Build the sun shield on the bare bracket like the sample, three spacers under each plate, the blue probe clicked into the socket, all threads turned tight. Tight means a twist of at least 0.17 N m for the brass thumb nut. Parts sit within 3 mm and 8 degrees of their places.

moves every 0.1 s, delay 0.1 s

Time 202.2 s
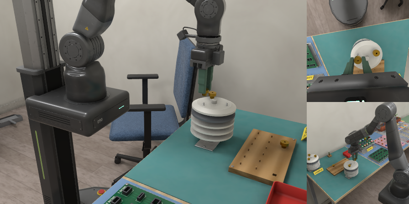C523 R538576448501600500559500581024e480454483

hold
hold
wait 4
R498505500
R498511499
R499513499
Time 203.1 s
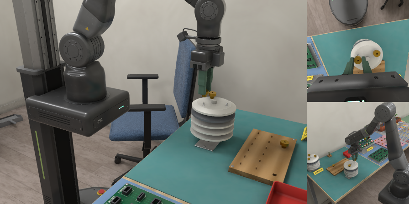C523 R538577448500600500559500581024e480454483

R499510500
R499508500
R499505500
R499504500
R499503501500504500500
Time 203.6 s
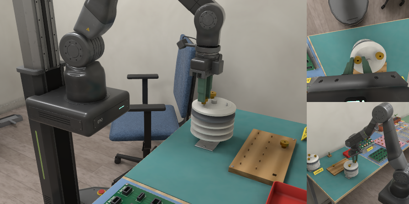C523 R538582447500600500559500581024e484456482

R499502501500525500500
R499501501500547500500
R499501501500558500500
R499501501500561500500
R499501501501561500500
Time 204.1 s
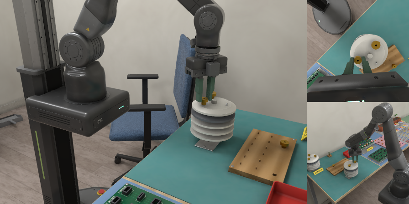C523 R538583447501600500597500525024e484456482

R499501501501560500500
R499501501500560500500
R499501501500561500500
R499501501501561500500
R499501502501561500500
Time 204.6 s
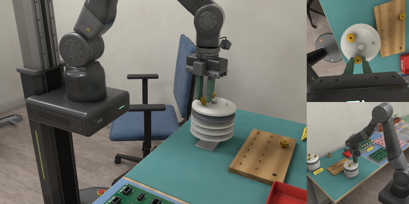C523 R538583447500600500574499432023e484456482

R499501502501561500500
R499501502501561500500
R499501502501561500500
R499501502501560500500
R500501501501560500500
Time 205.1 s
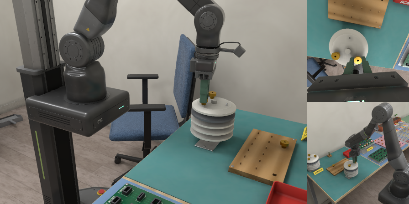C523 R538583447500600499461500408023e485456482

R500501501501561500500
R500501501501561499500
R500501501500561499500
R500501501500561500500
R500501501500560499500
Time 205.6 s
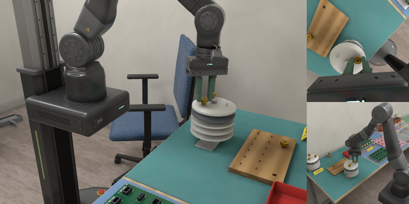C523 R538583447500600500400500495023e485457482

R500501501500560499500
R500501501500561500500
R500501501500561499500
R500501500500561499500
R499501500500561499500
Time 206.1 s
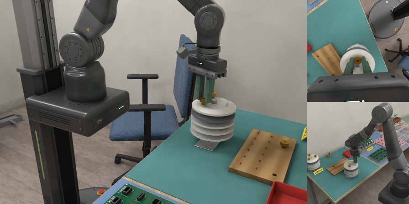C523 R538583447500600500451500587023e485457481

R499501500500557500500
R499501500500536500500
hold
hold
R499501500500501500500
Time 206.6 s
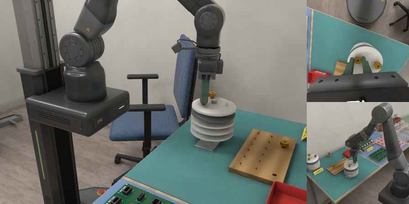C523 R538583447500600500514500599023e485457481

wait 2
R499500501500500500510
R499500502500499500507
R499500502500497500500
R499500501500492500500
R499499501500474500500
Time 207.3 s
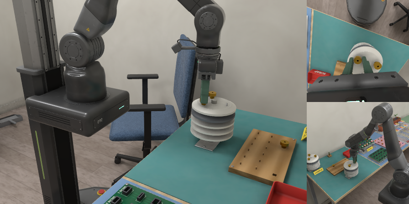C523 R538583448500600500512500599034e485457482

R499499500500455500500
R499499500500445500500
R499499500500443500500
R499499500500443500500
R499500500500444500500
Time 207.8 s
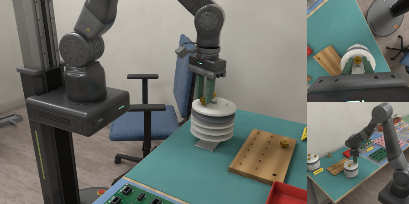C523 R538583448500600500439500579030e485456482

R499500500500444500500
R499500500500443500500
R499499500500443500500
R499499500500443500500
R499499500500443500500
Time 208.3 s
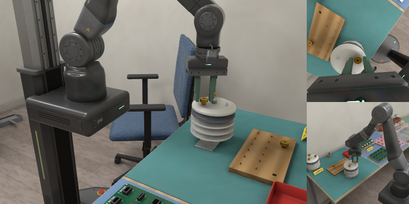C523 R538583448500600500401500486030e485457482

R499500500500443500500
R499500500500444500500
R499499500500444500500
R500499500500443500500
R500499500500443500500
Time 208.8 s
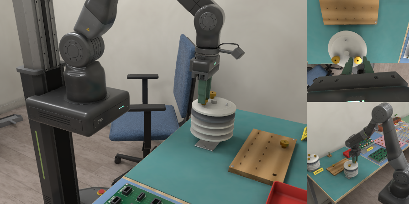C523 R538583447500600500463500407030e485457481

R499500500500443500500
R499500501500443500500
R499499501500444500500
R500499501500444500500
R499499500500443499500
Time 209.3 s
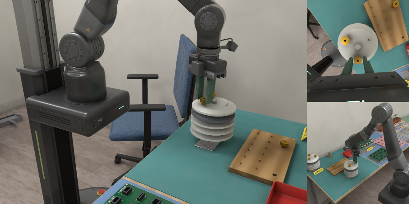C523 R538583447500600500563500422030e485457481

R499500500500443499500
R499499501499443500500
R499499501499443500500
R499499501500443500500
R499500500500444500500
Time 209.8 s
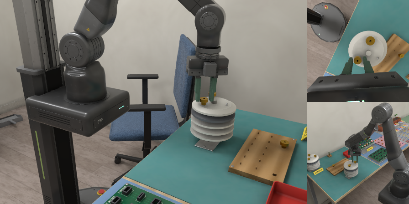C523 R538583448500600500599500517030e485457482

R499500500500444500500
R499500501500447500500
R499499501500466500500
hold
hold
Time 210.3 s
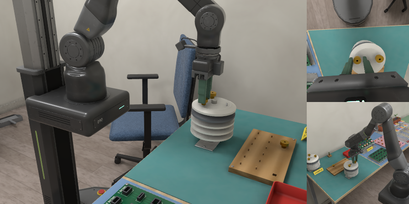C523 R538583448500600500547500588030e485457482

hold
R499500500500500499484
R498500500500501499500
R498499500500503500500
R499499500500508500500
R500499501500526500500
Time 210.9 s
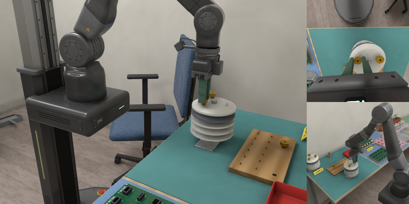C523 R538583447500600500547500588024e485457482

R500499501500546500500
R500499500500555500500
R500499500500557500500
R500499500500557500500
R500499500500557500500
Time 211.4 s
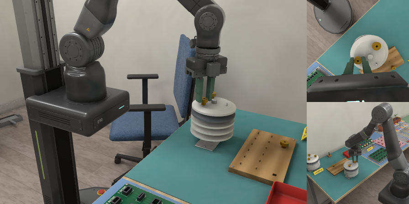C523 R538583448500600500596500529023e485457481

R500499500500557500500
R499499500500556500500
R499500500500556500500
R499500500500557500500
R499500500500557500500
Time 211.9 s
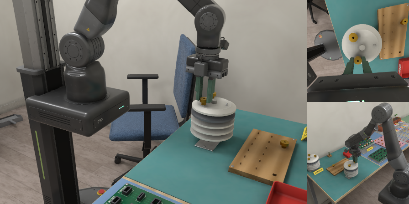C523 R538583448500600500573500432023e485457481

R499500500500557500500
R498500500500557500500
R498500500500557500500
R498500500500556500500
R498500500500556500500
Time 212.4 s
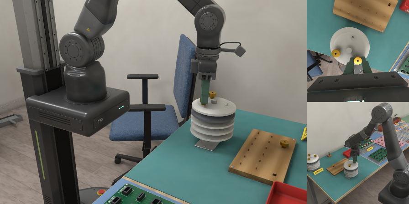C523 R538583447500600500476500403023e485457481

R498500500500557500500
R498500501500557500500
R498500501500557500500
R498500501500557500500
R498500501500556500500
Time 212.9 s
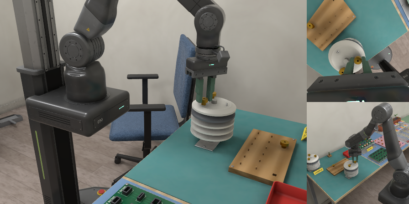C523 R538583447500600500404500473023e485457481

R498500501500556500500
R498500502500557500500
R499500502500557500500
R499500502501557500500
R499500502501556499500
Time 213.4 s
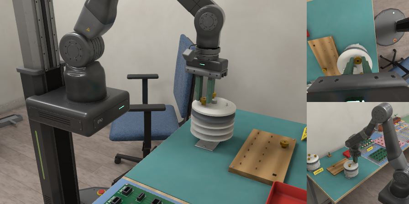C523 R538583447500600500429500570023e485457481

R499500501500556500500
R499500501500553500500
R500500501500534500500
hold
hold
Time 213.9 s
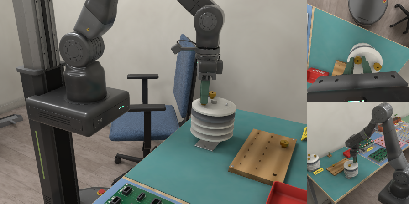C523 R538583447500600500512500599023e485457481

hold
R500500501500500500510
R500500501500499500507
R500500501500497500500
R500500501500492499500
R499499501500473499500
R498499500500454500500
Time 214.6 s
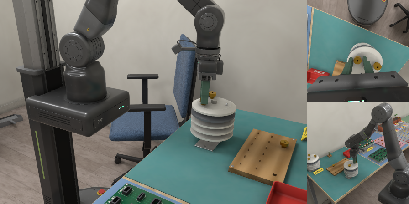C523 R538583448500600500508500600030e485457481

R498499500500445500500
R499499500500443500500
R499499500500443500500
R499500500500444500500
R499500500500444500500
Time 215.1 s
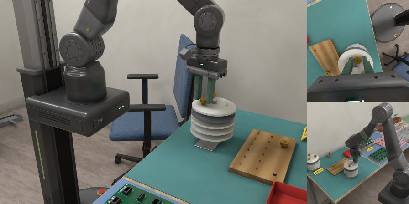C523 R538583448500600500423500564030e485457481

R499499500500443500500
R499499500500443500500
R499499500500443499500
R499500500500443499500
R499500500500444500500
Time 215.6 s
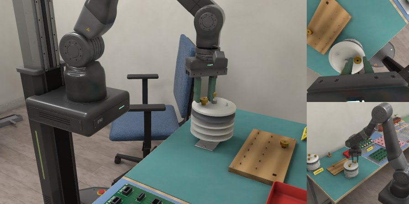C523 R538583447500600500407500464030e485457481

R500499500499444500500
R500499500499443500500
R499499500500443500500
R499500500500444500500
R499500500500444500500
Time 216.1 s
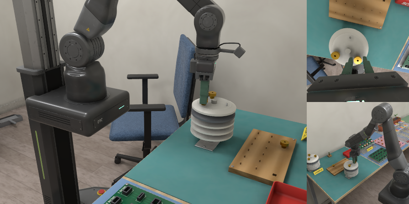C523 R538583447500600500485500401030e485457481

R500499501500443500500
R500499501500443500500
R499499501500443500500
R499500500500443499500
R499499500500444499500
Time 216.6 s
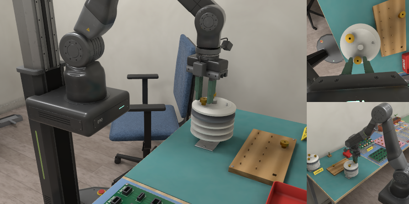C523 R538583447500600500578500438030e485457481

R499499500499444500500
R499499501499443500500
R499500501500443500500
R499500501500443500500
R499499500500444499500
